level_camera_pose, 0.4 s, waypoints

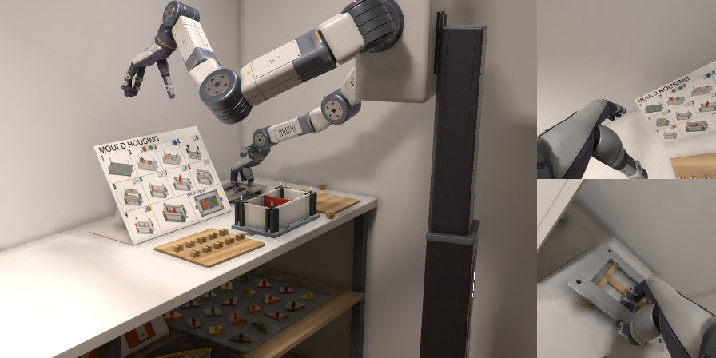R -85 642 2346, 7 100 3, -81 4 59, 22, tips 15 28 124, 24 65 125, 5 65 125, -10 41 58, -21 40 53. L -307 239 1855, 0 100 0, 91 0 -40, 96, tips 15 12 123, 21 -106 124, 4 -106 125, -13 -107 122, -28 -104 102. Base. Camera 666, 0 25 97, 100 0 0
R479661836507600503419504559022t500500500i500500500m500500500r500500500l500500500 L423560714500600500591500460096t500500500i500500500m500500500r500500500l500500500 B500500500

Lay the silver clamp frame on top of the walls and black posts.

R479660837508600503419504559007t504531487i498484495m500483493r499503498l500501498
